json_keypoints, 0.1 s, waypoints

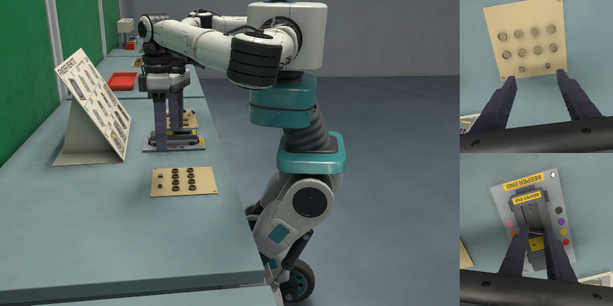R 357 97 865, 0 0 -100, 8 100 0, 24. L 301 374 918, 0 0 -100, -33 94 0, 64. Base. Camera -32 1239 1252, 18 -91 -37, -98 -19 2
{"right": {"points": [356.8, 97.3, 984.9, 355.4, 75.3, 864.9, 358.9, 119.6, 865.0]}, "left": {"points": [301.5, 374.2, 1038.1, 287.3, 413.4, 918.1, 315.1, 334.6, 918.1]}, "base": [0.0, 0.0, 0.000]}

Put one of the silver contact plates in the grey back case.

{"right": {"points": [357.6, 96.7, 977.1, 356.3, 75.5, 857.0, 359.7, 118.2, 857.1]}, "left": {"points": [301.7, 372.8, 1037.5, 287.5, 412.5, 917.7, 315.4, 333.7, 917.4]}, "base": [0.0, 0.1, 0.000]}
